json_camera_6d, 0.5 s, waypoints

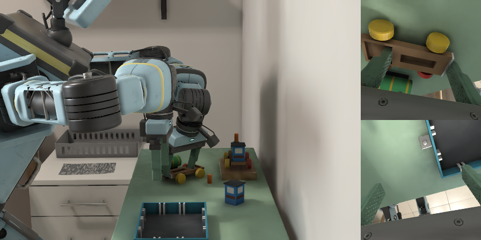R -46 111 1383, 2 98 21, -11 21 -97, 110. L -4 133 1621, -19 86 47, -78 15 -60, 78. Base. Camera 509, -2 -98 -21
{"right": {"position": [-0.046, 0.111, 1.383], "rotation": [0.994, 0.010, -0.113, -0.113, 0.215, -0.970], "gripper": 0.110}, "left": {"position": [-0.004, 0.133, 1.621], "rotation": [0.592, 0.479, -0.648, -0.783, 0.152, -0.603], "gripper": 0.078}, "base": [0.000, 0.000, 0.000]}

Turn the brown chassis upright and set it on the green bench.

{"right": {"position": [-0.046, 0.111, 1.383], "rotation": [0.994, 0.012, -0.113, -0.112, 0.216, -0.970], "gripper": 0.110}, "left": {"position": [-0.004, 0.135, 1.622], "rotation": [0.593, 0.476, -0.649, -0.782, 0.150, -0.604], "gripper": 0.097}, "base": [0.000, 0.000, 0.000]}
